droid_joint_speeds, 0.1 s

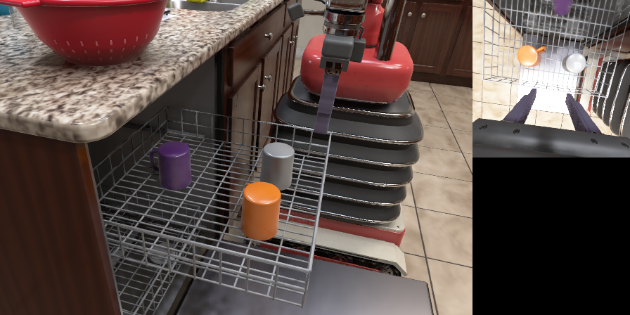R joints -86 36 93 -2 50 87, 68 600 228, 3 0 -100, 0 -100 0, 71. Camera 58 1279 533, 23 -82 -52, -96 -28 3

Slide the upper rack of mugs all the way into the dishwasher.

[-0.24, 0.37, -0.07, -0.08, -0.29, 0.30, 0.76]
